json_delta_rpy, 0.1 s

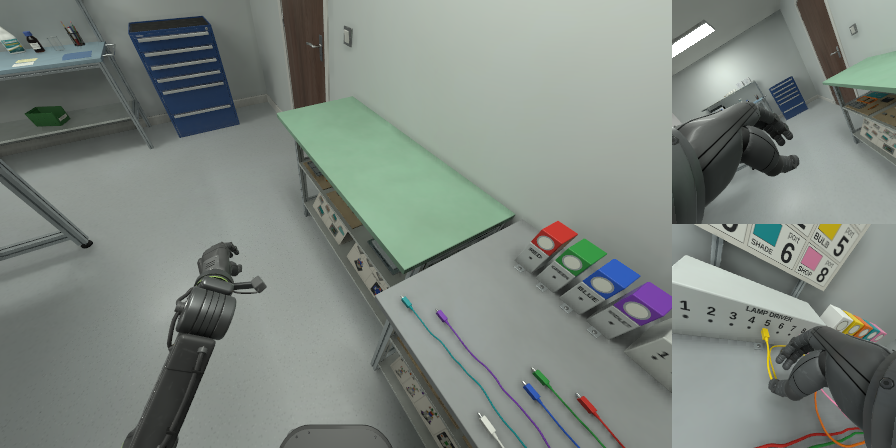R 116 -638 942, 23 -18 -96, -13 -98 15, 22, tips 13 22 104, 19 57 105, 5 56 106, -8 34 55, -18 33 50. L 465 230 1016, 52 -2 -86, -76 -47 -45, 21, tips 12 -22 104, 20 -56 105, 5 -57 105, -8 -34 55, -18 -33 50. Base. Head 0 48. Camera 130 -1 1513, 67 0 -74, 0 -100 0

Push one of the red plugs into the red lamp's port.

{"right": {"position": {"x": 8.0, "y": 15.7, "z": -5.3}, "rotation": {"roll": 1.5, "pitch": 0.0, "yaw": 4.0}}, "left": {"position": {"x": 0.0, "y": 0.3, "z": -0.1}}}
